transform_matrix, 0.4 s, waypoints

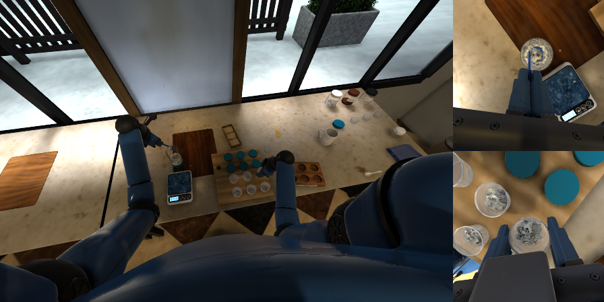R 459 -275 89, 24 25 -94, 71 -70 0, 51. L 623 231 259, 30 -17 -94, -71 -70 -10, 6. Base. Head -10 57. Camera 99 -13 922, 53 -10 -84, -18 -98 0
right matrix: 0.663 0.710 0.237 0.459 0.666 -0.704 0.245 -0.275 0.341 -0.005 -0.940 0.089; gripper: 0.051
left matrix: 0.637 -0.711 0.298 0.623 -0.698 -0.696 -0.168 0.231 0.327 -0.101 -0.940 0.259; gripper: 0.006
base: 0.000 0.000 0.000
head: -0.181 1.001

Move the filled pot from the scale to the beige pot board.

right matrix: 0.669 0.703 0.239 0.458 0.660 -0.711 0.242 -0.280 0.340 -0.005 -0.940 0.049; gripper: 0.048
left matrix: 0.638 -0.711 0.298 0.624 -0.698 -0.696 -0.169 0.231 0.327 -0.100 -0.940 0.259; gripper: 0.000
head: -0.181 1.000
